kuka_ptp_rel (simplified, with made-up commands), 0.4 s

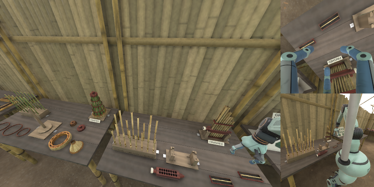R joints 37 39 88 5 49 -73, 445 -336 227, 0 1 -100, 84 55 0, 80, tips 0 -49 147, 41 24 146, -41 24 146. Torso joints 303. Base. Head 11 34. Camera 58 227 854, 82 16 -56, 19 -98 0

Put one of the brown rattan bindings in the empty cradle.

PTP_REL {A1 4.84, A2 12.55, A3 -11.45, A4 0.55, A5 -0.30, A6 8.73}
GRIP(80.4)
